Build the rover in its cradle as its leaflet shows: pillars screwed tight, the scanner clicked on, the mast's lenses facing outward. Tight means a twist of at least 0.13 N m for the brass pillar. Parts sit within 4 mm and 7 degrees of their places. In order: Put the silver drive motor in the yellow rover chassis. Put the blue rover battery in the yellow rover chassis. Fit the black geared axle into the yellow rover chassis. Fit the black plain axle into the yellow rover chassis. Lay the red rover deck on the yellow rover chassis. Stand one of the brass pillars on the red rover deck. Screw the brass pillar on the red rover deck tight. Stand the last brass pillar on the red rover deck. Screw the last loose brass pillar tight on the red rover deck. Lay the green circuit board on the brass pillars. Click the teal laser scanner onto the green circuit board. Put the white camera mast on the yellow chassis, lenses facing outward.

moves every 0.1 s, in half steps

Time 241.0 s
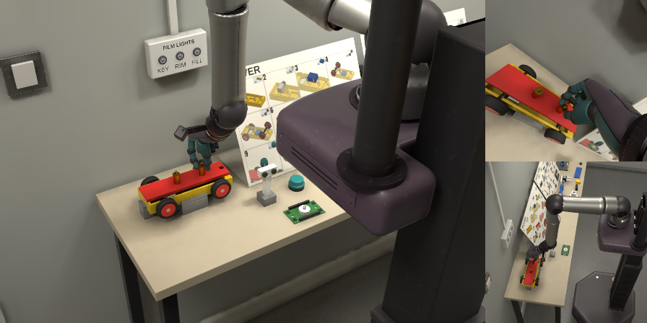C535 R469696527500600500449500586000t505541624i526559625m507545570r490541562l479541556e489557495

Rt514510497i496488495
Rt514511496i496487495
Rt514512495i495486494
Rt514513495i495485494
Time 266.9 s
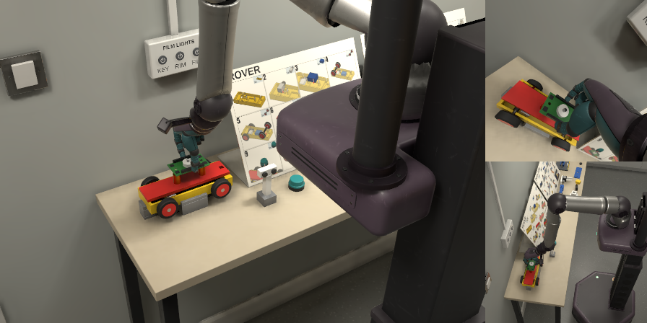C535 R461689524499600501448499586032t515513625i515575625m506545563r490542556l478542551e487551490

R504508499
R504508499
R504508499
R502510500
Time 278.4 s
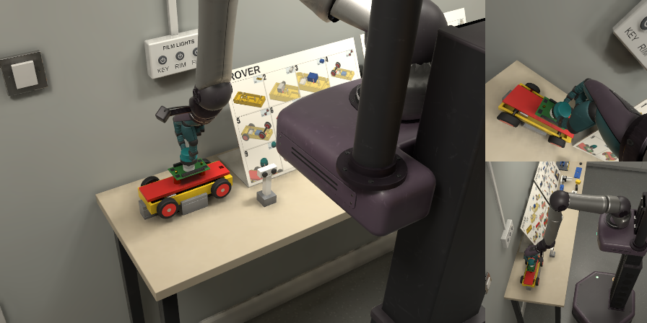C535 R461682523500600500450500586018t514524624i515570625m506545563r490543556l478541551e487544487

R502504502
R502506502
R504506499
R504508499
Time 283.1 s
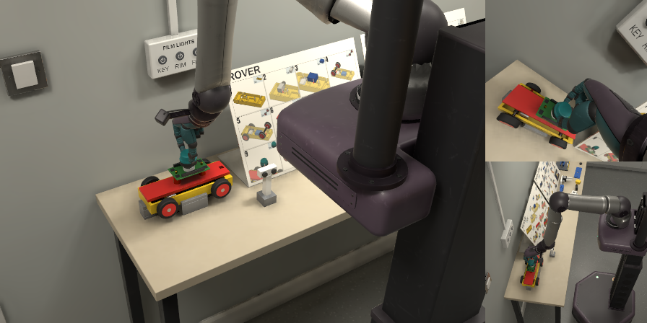C535 R460684523499600500450499586018t514524624i515570625m506545563r490543556l478541551e487546487

R505504503
hold
R506504499
hold
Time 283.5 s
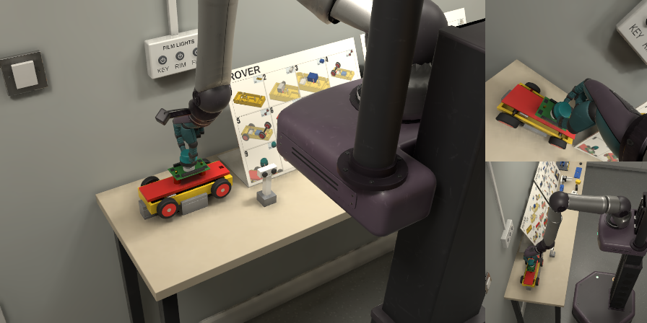C535 R461684524500600500450500586018t514524624i515570625m506545563r490543556l478541551e487546487

hold
hold
R504496497
R504490497
R504488497
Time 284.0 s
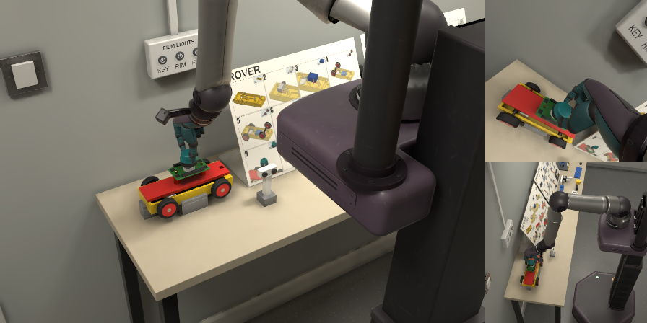C535 R461684524500600500450500586018t514524624i515570625m506545563r490543556l478541551e487546487

R504490499
hold
hold
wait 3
R502500498502500500500
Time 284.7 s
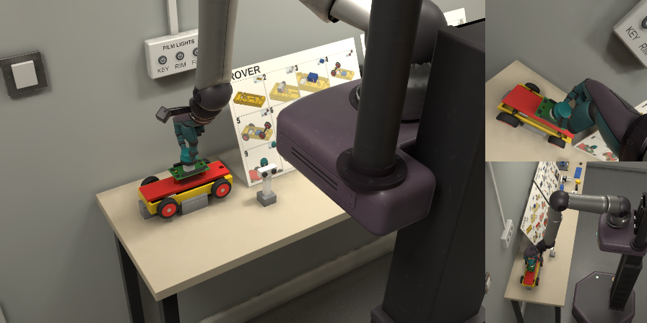C535 R461683524500600500450500586018t514524624i515570625m506545563r490543556l478541551e487545487

R502502498
R502506498
R502506500
R502508500
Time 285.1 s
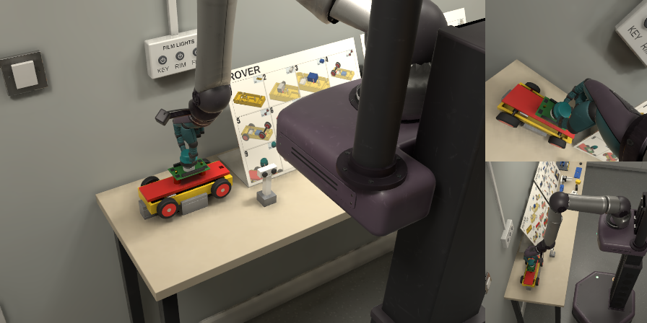C535 R461684523500600501450499586018t514524624i515570625m506545563r490543556l478541551e487546487

R502508500
R502510500
R504512499
R504514499
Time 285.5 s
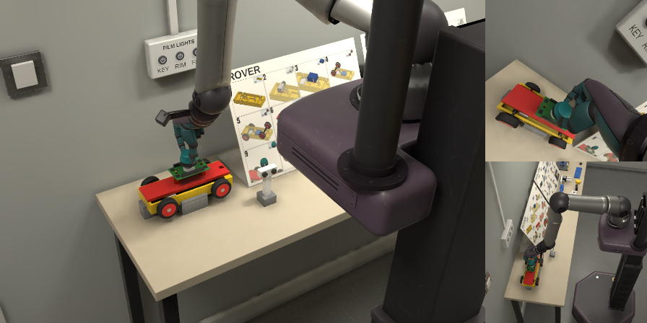C535 R461684524500600501450499586018t514524624i515570625m506545563r490543556l478541551e486547487

R502498500
hold
Rt503514497
hold
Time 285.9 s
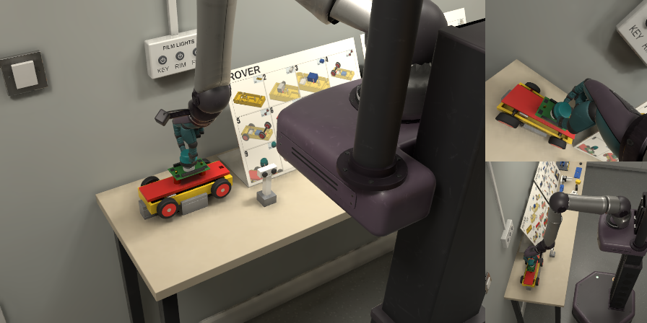C535 R461684524500600501450499586018t515524624i515570625m506545563r490543556l478541551e486546487

hold
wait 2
R502500500
hold
R500502498
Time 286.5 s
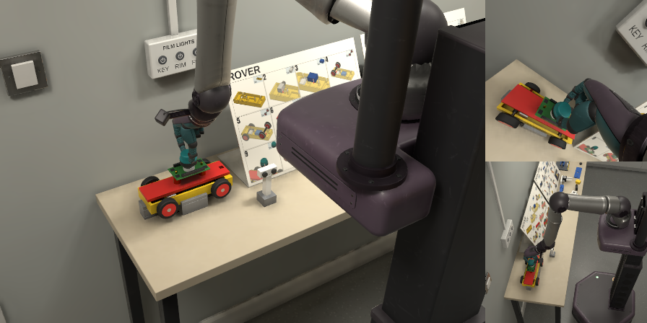C535 R461684524500600501450499586018t515524624i515570625m506545563r490543556l478541551e486546487

R501502496
R503502495
R505502495
R508502497
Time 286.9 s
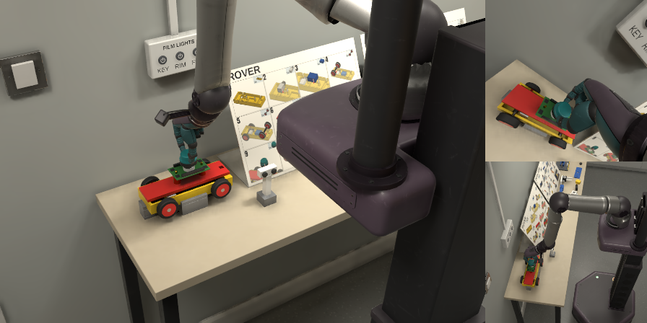C535 R461684523500600501450499586018t515524624i515570625m506545563r490543556l478541551e486546486

hold
R508502501
R504502501
R503502504
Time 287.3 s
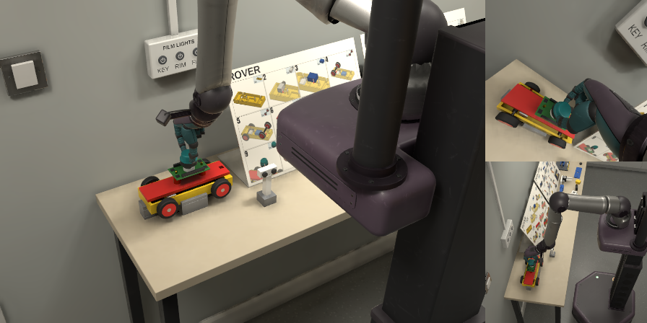C535 R461684524500600501450499586018t516524624i515570625m506545563r490543556l478541551e487546487

R500502502
hold
R502502500t500514497
R502502498
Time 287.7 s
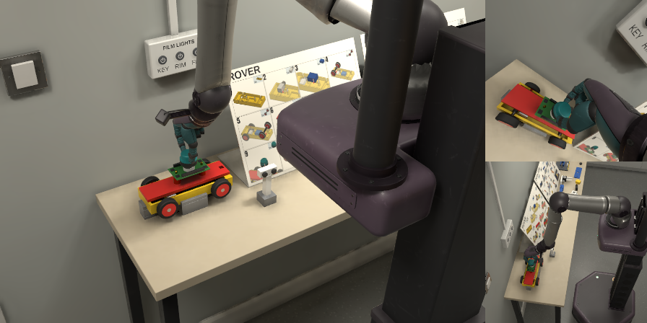C535 R461684524500600501450499586018t515524624i515570625m506545563r490543556l478541551e487546487

hold
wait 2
R502502502
hold
R503502504
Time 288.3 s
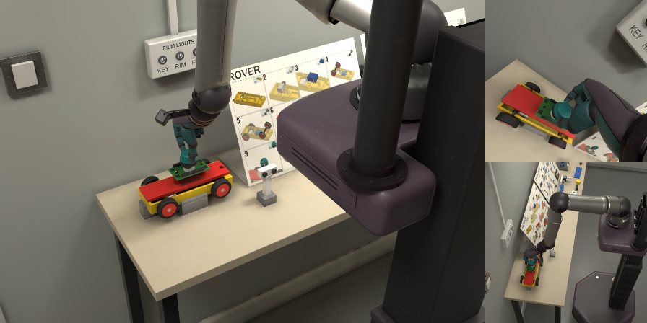C535 R461684524500600501450499586018t515524624i515570625m506545563r490543556l478541551e486546487

R507502503
R508502501
R508504497
R505504493
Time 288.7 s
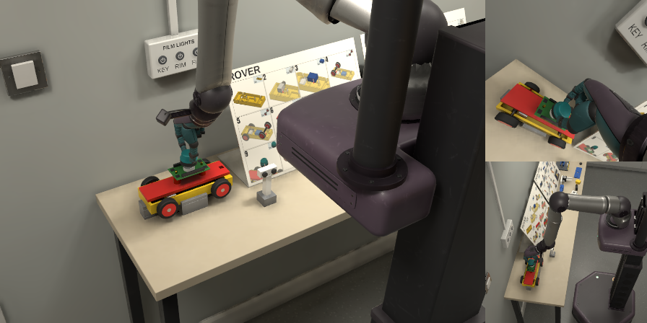C535 R461684524500600501450499586018t515524624i515570625m506545563r490543556l478541551e487546487

R503504491
R501504492
R499504494
R500504498
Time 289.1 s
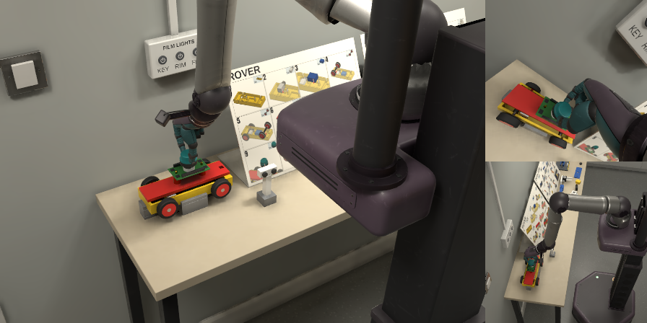C535 R461684523500600501450499586018t515524624i515570625m506545563r490543556l478541551e486546487

R498504500
R501504504
R503504504
R505504503
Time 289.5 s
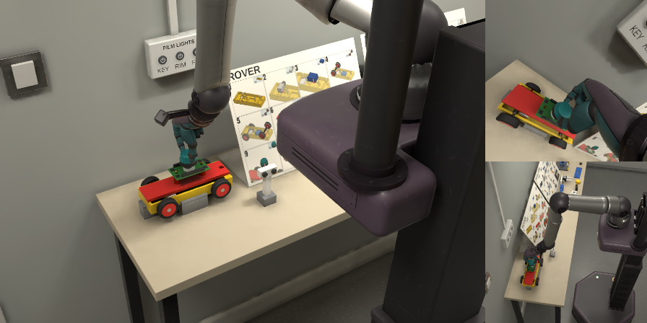C535 R460684524500600501450499586018t514524624i515570625m506545563r490543556l478541551e486547486

R506504499
hold
hold
hold
R504496497
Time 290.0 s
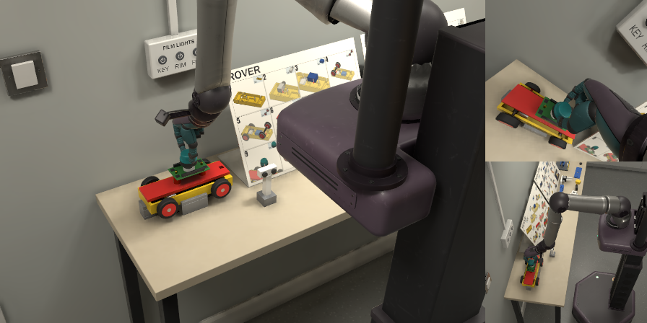C535 R461684524500600501450499586018t514524624i515570625m506545563r490543556l478541551e486546487

R504490497
R504488499
hold
hold
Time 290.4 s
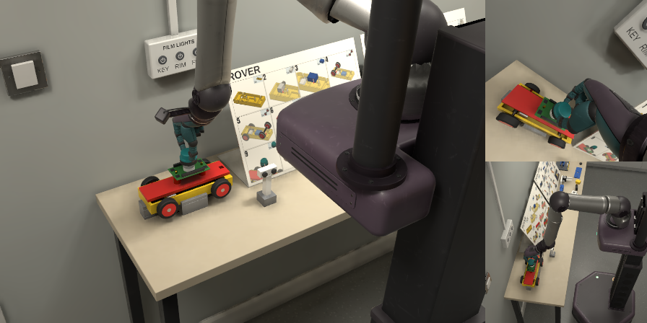C535 R461683523500600501450499586018t514524624i515570625m506545563r490543556l478541551e487545486

hold
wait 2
R502500498502500502500
R502500498504500501500
R502504498
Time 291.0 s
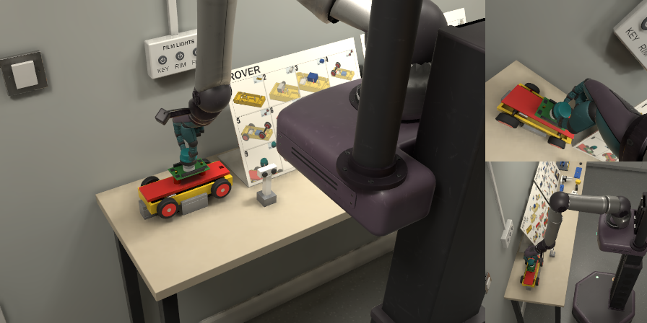C535 R461683523500600502450498586018t514524624i515570625m506545563r490543556l478541551e486545486

R502506500
R502508500
R502508500
R502508500
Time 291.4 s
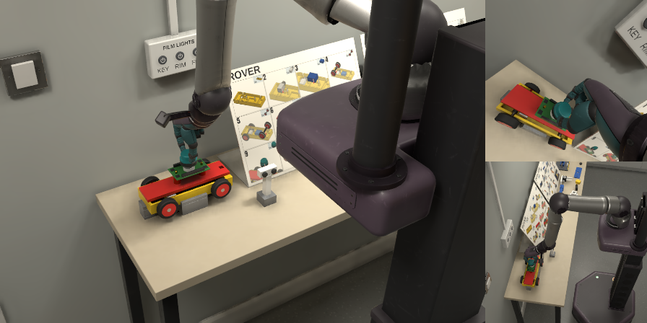C535 R461684524499600503450497586018t514524624i515570625m506545563r490543556l478541551e486547486

R502510500
R502514500
Rt503514497
R502498500
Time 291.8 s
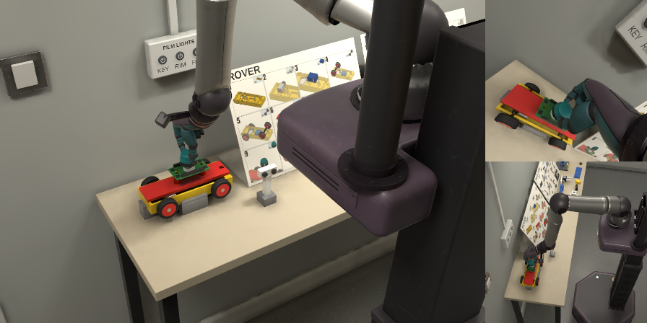C535 R461684524499600503450497586019t514524624i515570625m506545563r490543556l478541551e486547486

hold
hold
hold
hold
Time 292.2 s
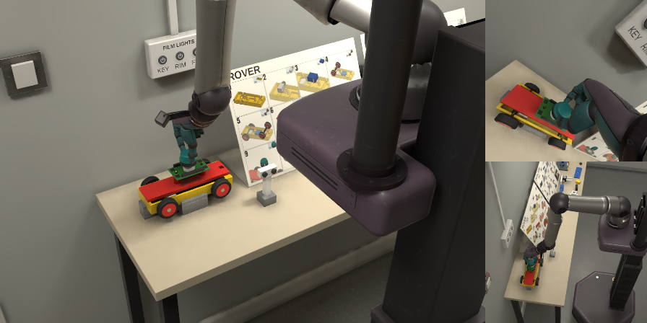C535 R460684524500600503450497586019t515524624i515569625m506545563r490543556l478541551e486547486

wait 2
R502500500
hold
R500502498
R501502496
R503502493
hold
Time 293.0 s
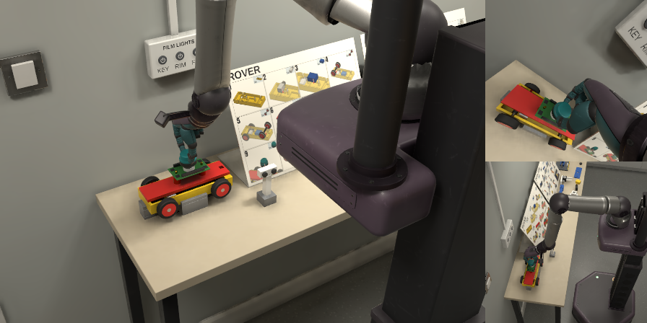C535 R460684524499600503450497586019t515524624i515570625m506545563r490543556l478541551e486547486

R507502495
R508502497
R508502501
R504502501
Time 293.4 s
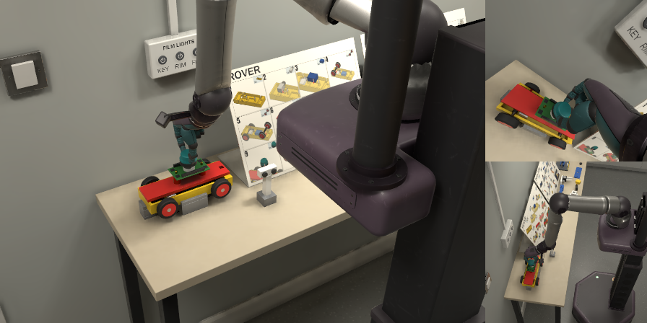C535 R461684523499600503450497586018t516524624i515570625m506545563r490543556l478541551e486547486

R503502504t500514497i502486496
R500502502
R500502502
R500502500
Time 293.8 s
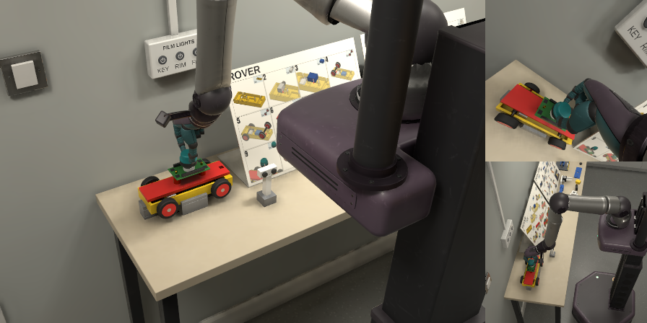C535 R461684524499600503450497586019t516523624i515569625m506545563r490543556l478541551e486547486

R502502498
hold
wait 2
R502502500
R500502502
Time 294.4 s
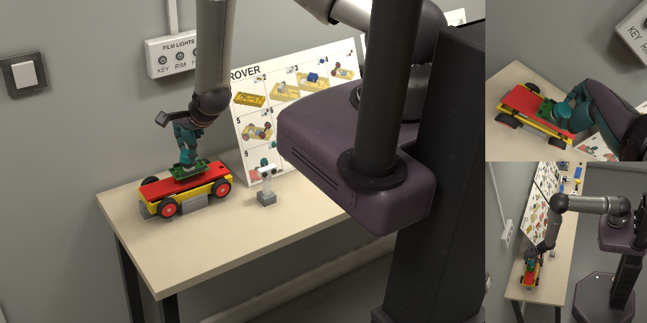C535 R461684524500600503450497586019t515523624i515569625m506545563r490543556l478541551e486547486

R503502504
R507502503
R508502499
R510502496
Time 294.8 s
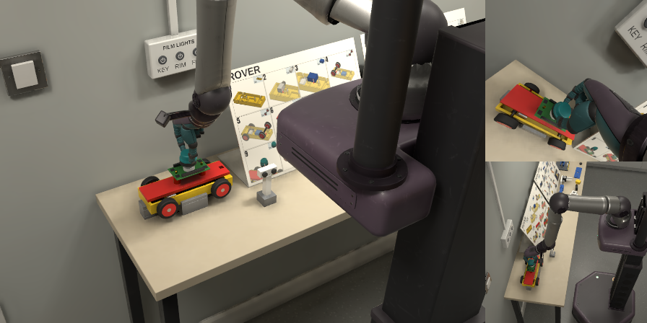C535 R461684524500600503450497586019t515523624i515569625m506545563r490543556l478541551e486547486

R507504493
R505504493
R501504492
R499504494
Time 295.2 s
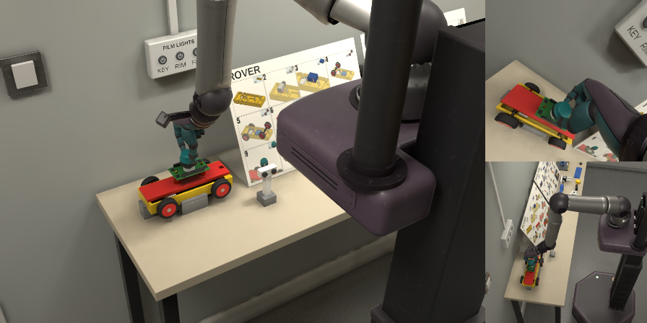C535 R461684523499600503450497586018t515524624i515570625m506545563r490543556l478541551e486547486

R498504498
R498504500
R501504504
R503504504
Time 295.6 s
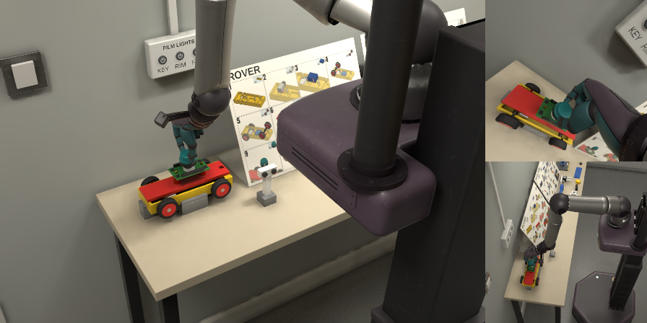C535 R460684523499600503450497586019t514524624i515569625m506545563r490543556l478541551e485547486

R505504503
R506504499
R506504497
hold
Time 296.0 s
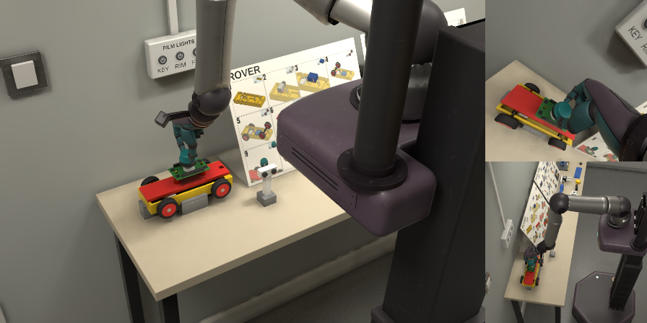C535 R460684524499600503450497586019t515524624i515569625m506545563r490543556l478541551e486547486

hold
R504496497
R504488497
R504488497
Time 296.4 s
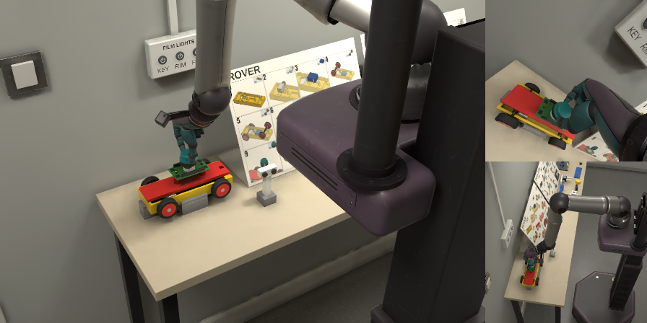C535 R461684524500600503450498586019t515524624i515569625m506545563r490543556l478541551e486547486

hold
R504494499
hold
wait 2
R504498497
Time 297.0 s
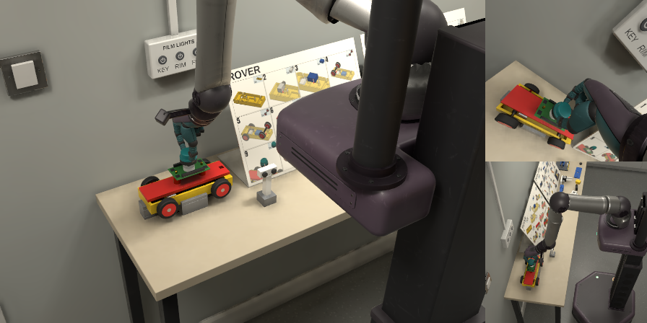C535 R461683524500600503450497586019t515524624i515569625m506545563r490543556l478541551e486545486

R504500497
R504502497
R504504497
R504506499
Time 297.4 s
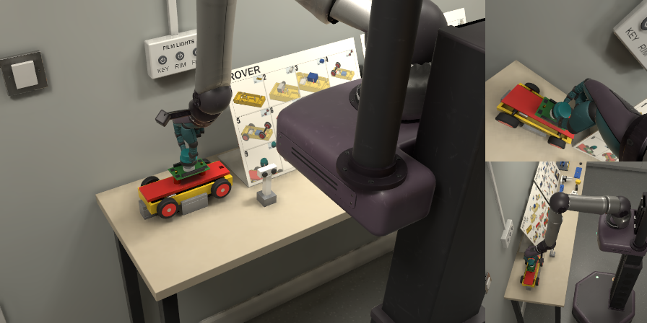C535 R461683523500600503450497586019t515524624i515569625m506545563r490543556l478541551e486546486

R502508500
R502510500
R502510500
R504510499
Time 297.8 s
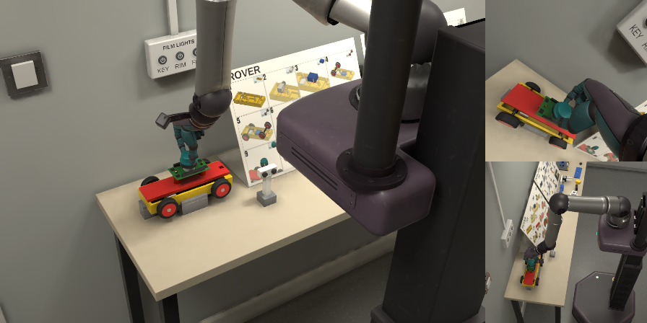C535 R461685523500600503450497586019t515524624i515569625m506545563r490543556l478541551e486547486

R504508499
R504506499
hold
hold
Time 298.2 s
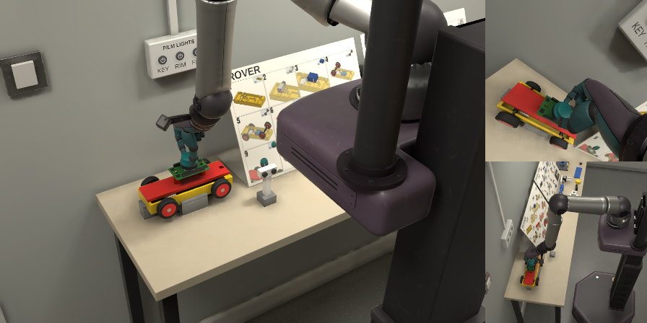C535 R461686523499600503450497586019t515524624i515569625m506545563r490543556l478541551e485548487

hold
Rt501508499i501493499
Rt499500500i499500500
Rt500498500i500502500
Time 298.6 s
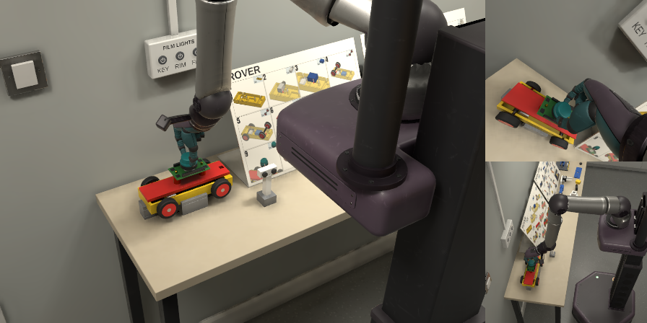C535 R461686523499600503450497586020t515523625i515571625m506545563r490543556l478541551e485548487

Rt500496500i500504500
Rt500493500i500506500m500499503r500499502l500500501
Ri500507500m500499506r500500504l500499504
Rt500497500i500503500r500499503l500499503
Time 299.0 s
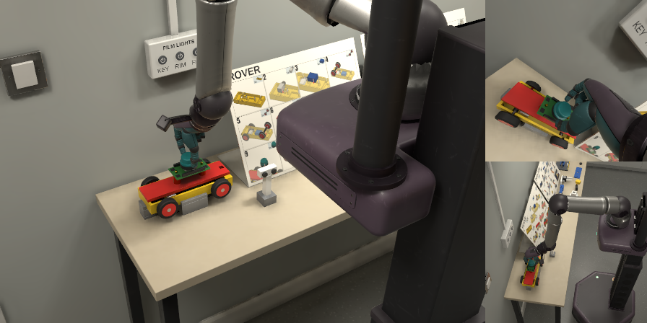C535 R461686523500600503450497586029t515516625i515578625m506544567r490542559l478541554e485549487

Rm500500506r500498506l501498505
Rm500500505r500498505l501500503
Rm500499505r500499505
Rr500500502l500500502
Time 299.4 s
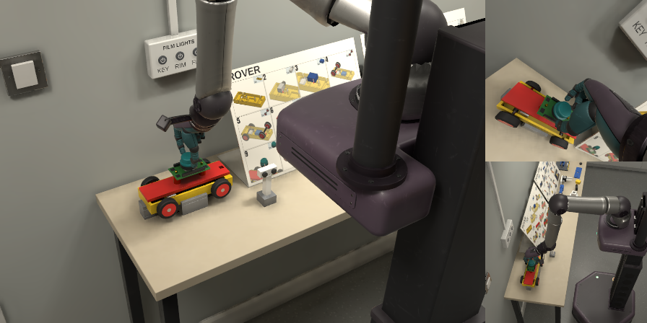C535 R461686523500600503450497586029t515516625i515577625m506544573r490540565l478540557e485549487

Rr500500502
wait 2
R502480500t500489500i500511501l501500501
R508464499500504502500
R530456497500526502500i500509500
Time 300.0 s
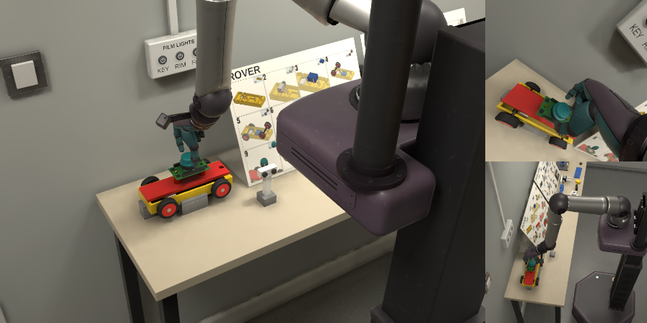C535 R461684523499600503450497587040t515509625i515586626m506543574r490540566l479540559e486547486

R558464496500550500500
R580478494500572500500
R593490496498586500500
R599500497498592500500
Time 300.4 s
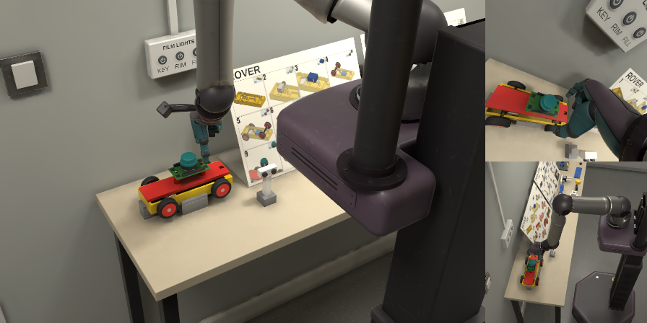C535 R471680523500600503481497598045t515505625i515588625m506543574r490540566l479540560e483543478

R603504496498596500500
R603506496498596498500e481514471
R603508494498596500500e502508514
R603508494498596500500e526502554
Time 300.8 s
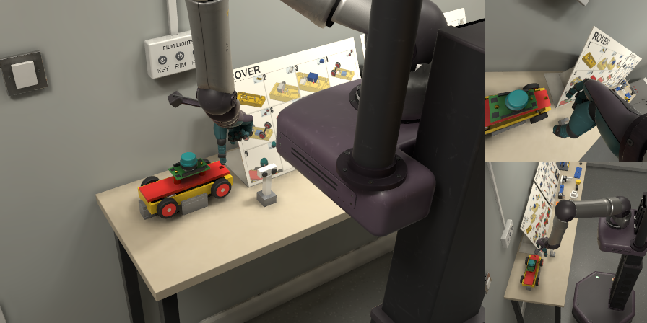C535 R487680522500600502533498594045t515505625i515588625m506543574r490540566l479540560e479544472

R605510494498594500500e540500580
R599508495498588498500e547498585
R586506493498578498500e548500579
R568504494498562500500e542502564
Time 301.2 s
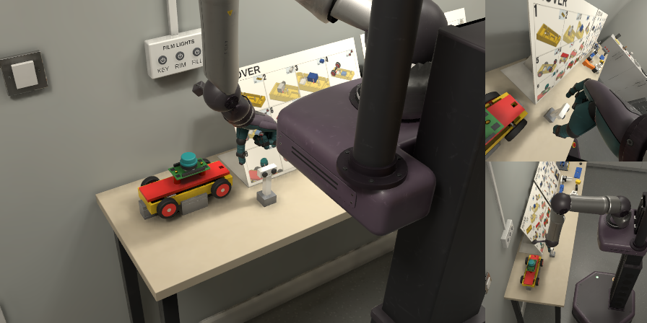C535 R502682521500600501574499567045t515505625i515588625m506543574r490540566l479540560e486544484

R548502496498546500500e533502547
R530500499
hold
R508500499500504500500
